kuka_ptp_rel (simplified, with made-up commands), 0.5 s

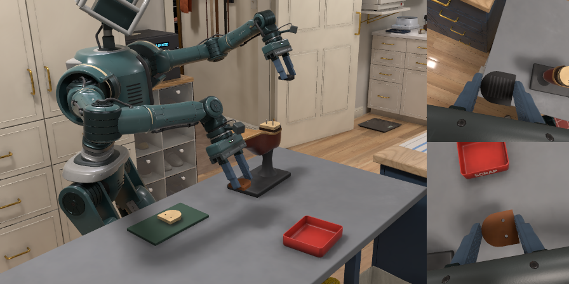R joints 95 58 -99 113 -118 77 80, 514 -286 130, 45 -16 -88, -36 -93 -1, 51. L joints 93 49 -66 87 -96 89 13, 578 253 299, 43 -19 -88, -42 -91 -1, 48. Torso joints 414. Base. Camera 753 -1478 687, -24 91 -34, 97 24 -3

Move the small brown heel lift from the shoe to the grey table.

R: PTP_REL {A1 -10.34, A2 -0.57, A3 -4.74, A4 -3.99, A5 -11.22, A6 -10.55, A7 3.75}
R: GRIP(40.6)
L: GRIP(38.0)
